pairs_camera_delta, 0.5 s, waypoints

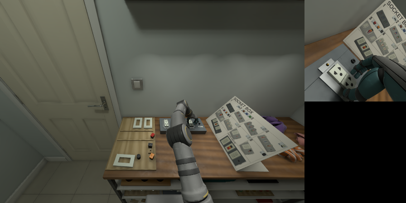R 313 172 813, 1 82 57, 100 0 -1, 35, tips 12 16 105, 20 63 105, 6 63 106. Base. Camera 677, 0 -82 -57

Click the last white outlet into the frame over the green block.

position x=-22 y=+7 z=+4 rotation rx=-0.5 ry=-0.7 rz=+0.1 grip=+2 thumb thumb_x=+0 thumb_y=-1 thumb_z=+0 index index_x=+0 index_y=+0 index_z=+0 middle middle_x=+0 middle_y=+0 middle_z=+0 | base forward=+0 left=-1 turn_left=+0.0
